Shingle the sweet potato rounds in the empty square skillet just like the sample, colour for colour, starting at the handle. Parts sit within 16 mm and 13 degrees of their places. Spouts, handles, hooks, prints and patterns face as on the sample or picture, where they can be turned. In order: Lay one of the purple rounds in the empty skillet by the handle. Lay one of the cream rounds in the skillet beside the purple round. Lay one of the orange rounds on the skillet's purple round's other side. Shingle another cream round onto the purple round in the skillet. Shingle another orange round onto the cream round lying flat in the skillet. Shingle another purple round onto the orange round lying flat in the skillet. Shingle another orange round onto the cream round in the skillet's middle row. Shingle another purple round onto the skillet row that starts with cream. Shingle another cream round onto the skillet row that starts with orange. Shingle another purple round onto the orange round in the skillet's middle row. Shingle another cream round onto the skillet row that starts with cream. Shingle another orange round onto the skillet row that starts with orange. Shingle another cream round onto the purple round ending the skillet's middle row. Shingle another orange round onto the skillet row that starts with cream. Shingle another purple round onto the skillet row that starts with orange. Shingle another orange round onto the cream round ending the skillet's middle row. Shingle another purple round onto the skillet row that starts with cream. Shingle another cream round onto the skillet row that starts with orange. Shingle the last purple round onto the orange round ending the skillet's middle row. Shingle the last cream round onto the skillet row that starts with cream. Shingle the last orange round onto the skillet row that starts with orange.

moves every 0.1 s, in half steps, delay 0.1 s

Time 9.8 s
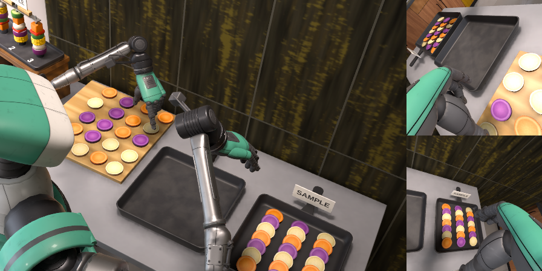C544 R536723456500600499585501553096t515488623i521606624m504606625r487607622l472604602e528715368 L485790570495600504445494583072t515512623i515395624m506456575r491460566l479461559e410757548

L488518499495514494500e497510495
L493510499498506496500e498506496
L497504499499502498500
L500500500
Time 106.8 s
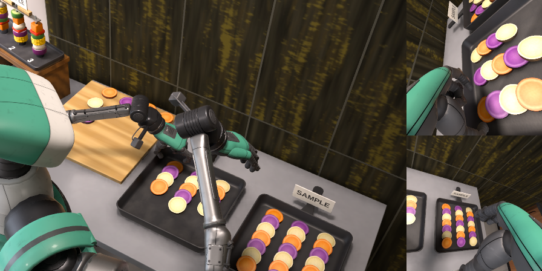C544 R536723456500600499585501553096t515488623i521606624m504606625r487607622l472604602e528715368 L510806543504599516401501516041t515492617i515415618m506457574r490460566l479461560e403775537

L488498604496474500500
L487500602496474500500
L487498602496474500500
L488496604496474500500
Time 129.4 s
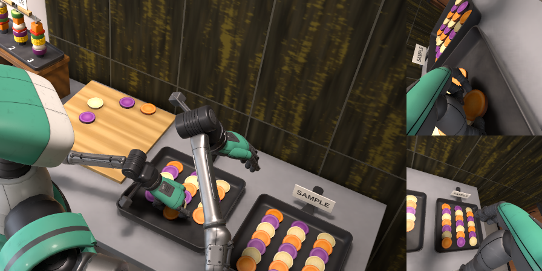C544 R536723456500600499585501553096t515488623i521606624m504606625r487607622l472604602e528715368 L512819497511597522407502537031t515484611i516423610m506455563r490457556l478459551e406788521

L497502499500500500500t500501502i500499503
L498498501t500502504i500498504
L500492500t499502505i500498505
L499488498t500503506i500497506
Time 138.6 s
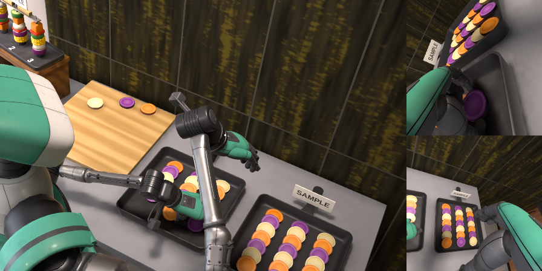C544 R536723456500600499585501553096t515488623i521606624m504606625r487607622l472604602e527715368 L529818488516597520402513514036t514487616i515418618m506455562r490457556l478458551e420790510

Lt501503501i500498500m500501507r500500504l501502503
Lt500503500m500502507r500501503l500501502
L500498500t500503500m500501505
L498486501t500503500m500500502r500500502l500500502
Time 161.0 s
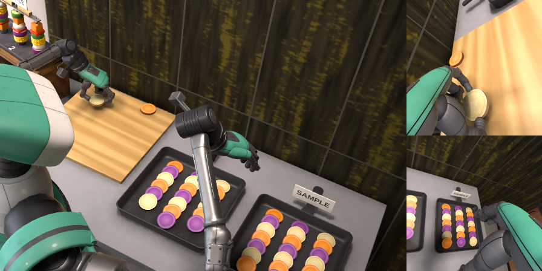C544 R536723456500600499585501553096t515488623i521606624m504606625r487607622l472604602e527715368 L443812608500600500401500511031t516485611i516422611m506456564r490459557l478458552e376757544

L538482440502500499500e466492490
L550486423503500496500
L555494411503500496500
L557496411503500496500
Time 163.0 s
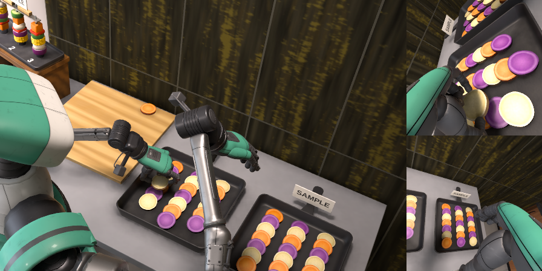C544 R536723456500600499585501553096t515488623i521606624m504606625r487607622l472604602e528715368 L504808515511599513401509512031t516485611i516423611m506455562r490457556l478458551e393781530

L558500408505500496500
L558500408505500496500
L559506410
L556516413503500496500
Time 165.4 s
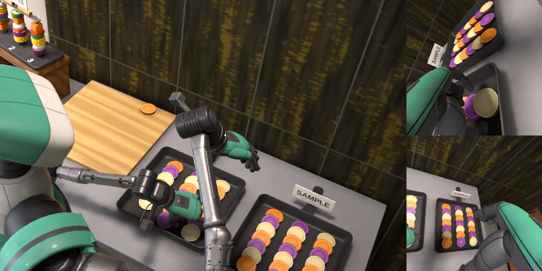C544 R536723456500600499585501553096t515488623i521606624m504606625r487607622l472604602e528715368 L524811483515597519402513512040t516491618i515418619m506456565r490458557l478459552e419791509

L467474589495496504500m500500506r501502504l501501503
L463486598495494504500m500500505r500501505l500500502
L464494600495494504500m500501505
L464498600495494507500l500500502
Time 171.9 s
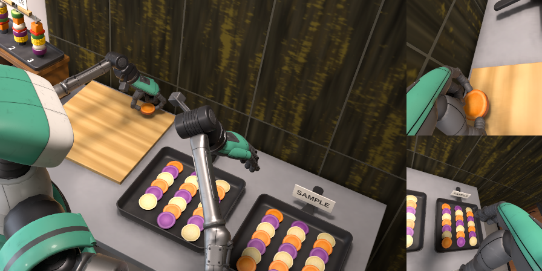C544 R536723455500600499585501553096t515488623i521606624m504606625r487607622l472604602e527715368 L486812602500600500401500485030t516484612i516423612m506457566r490460558l479460553e403766543

hold
Lm500499499r499499499l500499499
L499494489
L500484469502502499500
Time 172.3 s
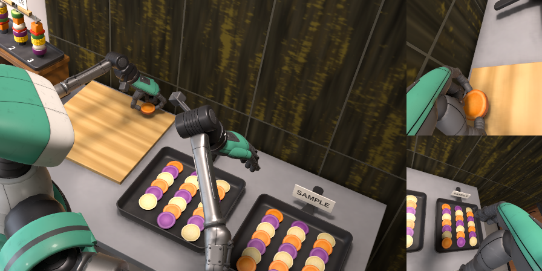C544 R536723456500600499585501553096t515488623i521606624m504606625r487607622l472604602e528715368 L487812602500600500401500485030t516484611i515423611m506456564r490459557l478459551e403766543

L501482442503508501500m500499499r500498499
L503484419503514501500
L502490403504518500500
L503494394506522499500
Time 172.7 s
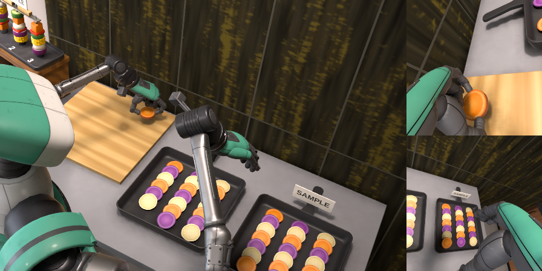C544 R536723456500600499585501553096t515488623i521606624m504606625r487607622l472604602e527715368 L487809591500600502400500491031t515484611i515423611m506455563r490457556l478458551e396768542

L501498391506524499500
L503500390506524499500
L503502390505524502500
L503502390505526502500
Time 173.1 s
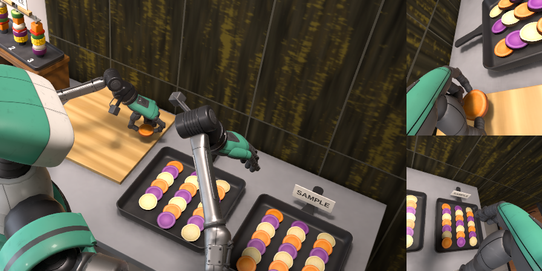C544 R536723456500600499585501553096t515488623i521606624m504606625r487607622l472604602e528715368 L487808568501600507400501507031t515484611i515423611m506455562r490457556l478458551e386771538

L503500390506526499500
L503500390506526499500
L503500390507524501500
L501500391506524499500
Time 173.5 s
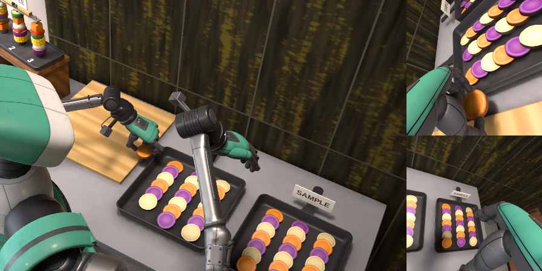C544 R536723456500600499585501553096t515488623i521606624m504606625r487607622l472604602e528715368 L488808545503599513403500526031t515484611i515423611m506455562r490457556l478458551e383773536

L501500391506526499500
L503500390505526502500
L504504392507524501500
L503514396506524499500
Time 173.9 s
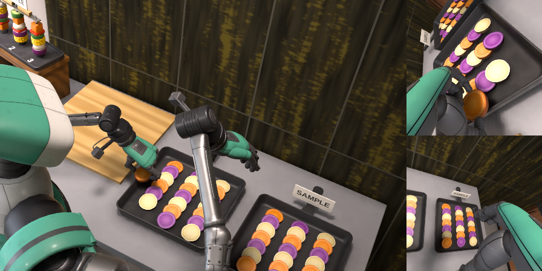C544 R536723456500600499585501553096t515488623i521606624m504606625r487607622l472604602e528715368 L489808521505598517410497544031t515484611i515423611m506455562r490457556l478458551e384776534

L501526409506524499500
L500538431506526499500
L502544457504522500500
L501540479504518500500
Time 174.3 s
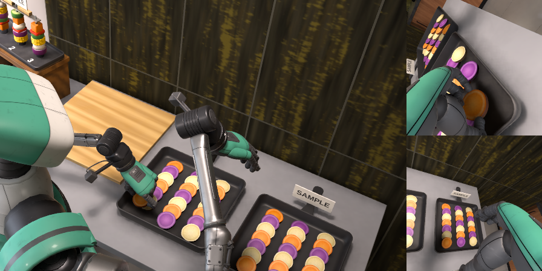C544 R536723456500600499585501553096t515488623i521606624m504606625r487607622l472604602e528715368 L489813502509597521420495559031t515484611i515423611m506455562r490457556l478458551e388780530

L499526494t500497500i500503499
L499512498500504500500t499500500i500501500
Lt500501502i500499502
Lt500501503i500498504
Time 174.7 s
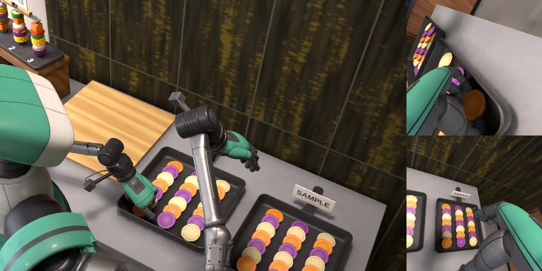C544 R536723456500600499585501553096t515488623i521606624m504606625r487607622l472604602e528715368 L490819499511597523425494566031t515485611i516423611m506455562r490457556l478458551e388781529

L500496500500500500500t500502505i500498505
L497490499t499501505i500497506
L497490499t499502505i500496506
Lt501501503i500496504
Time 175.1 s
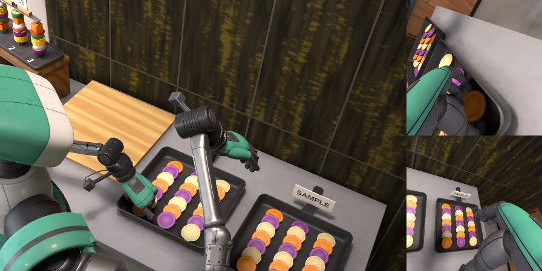C544 R536723456500600499585501553096t515488623i521606624m504606625r487607622l472604602e527715368 L489818498511597522425494566035t514488616i515421616m506455562r490457556l478458551e388781529

Lt501501501
hold
hold
L502486499i500497500
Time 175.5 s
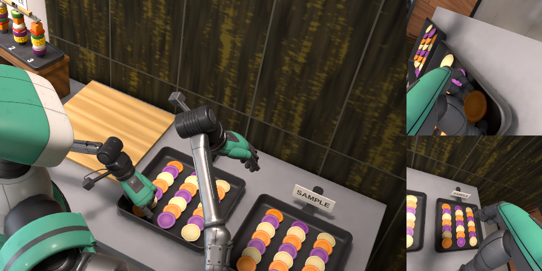C544 R536723456500600499585501553096t515488623i521606624m504606625r487607622l472604602e527715368 L489817498512597522425494566037t515489618i515419620m506455562r490457556l478458551e388781529

L500468500498500501500
L497444504495500503500t500501500i500498499m500501504r500501502l500501501
L490426511491500504500t500503502i500496504m500501506r500502506l500502505
L474418528490500507500t500508506i500495506m500500506r500502504l500502504e497474526
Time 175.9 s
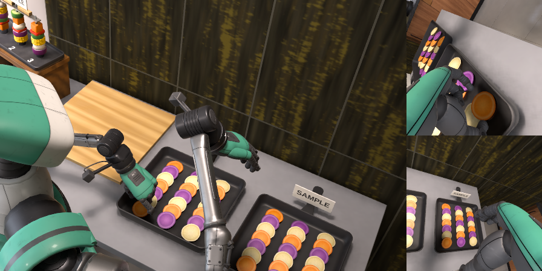C544 R536723456500600499585501553096t515488623i521606624m504606625r487607622l472604602e528715368 L489809499510598520425495566039t515489618i515416620m506456565r490457557l478459551e390780531

L457418545486498509500t499508506i500494505m500500506r500503504l500500504e474464530
L443430561486498507500t500505504m500500505r500502504l501501504e450452531
L434442570486500507500t500502501i500498500m500501504l501501504e435446527
L431454569486500509500t502501500m500501503e433448517
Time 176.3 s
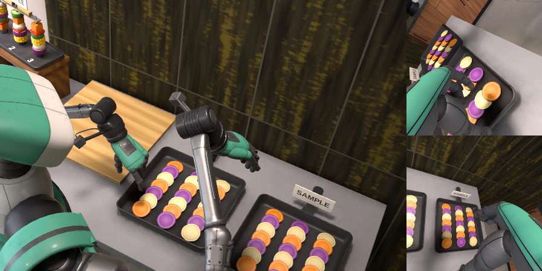C544 R536723456500600499585501553096t515488623i521606624m504606625r487607622l472604602e528715368 L479792509506599510425498566050t515498625i515409626m506456572r490461563l478461557e384772537

L435464564486500509500t500501500r500500502l500500502e440458504
L448476554488500508500m500500501e454472497
L464486540492500506500t499500500r500499501
L480494523495500504500r500499501
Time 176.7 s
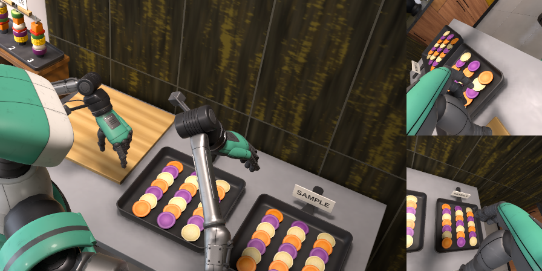C544 R536723456500600499585501553096t515488623i521606624m504606625r487607622l472604602e527715368 L466785521501600501425500566051t515499625i515409625m506457574r490461565l478461560e371763538

hold
hold
hold
hold
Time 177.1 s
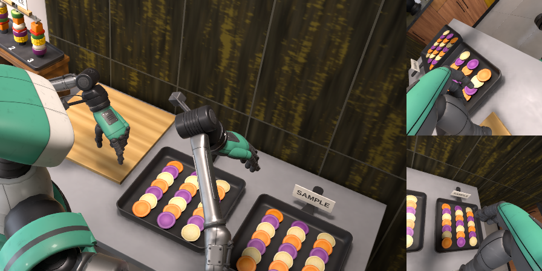C544 R536723456500600499585501553096t515488623i521606624m504606625r487607622l472604602e528715368 L465785523500600500425500566051t515498625i515409625m506457574r490460566l478461560e370762538

hold
hold
hold
hold
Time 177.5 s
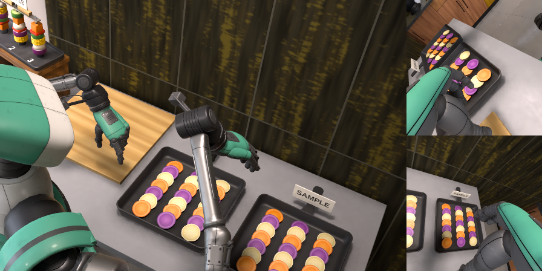C544 R536723456500600499585501553096t515488623i521606624m504606625r487607622l472604602e527715368 L465785523500600500425500566051t515498625i515409625m506457574r490460566l478461560e370762538

hold
hold
hold
hold
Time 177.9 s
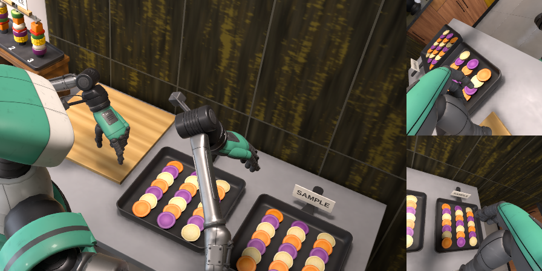C544 R536723456500600499585501553096t515488623i521606624m504606625r487607622l472604602e527715368 L465785523500600500425500566051t515498625i515409625m506457574r490460566l478461560e370762538

done
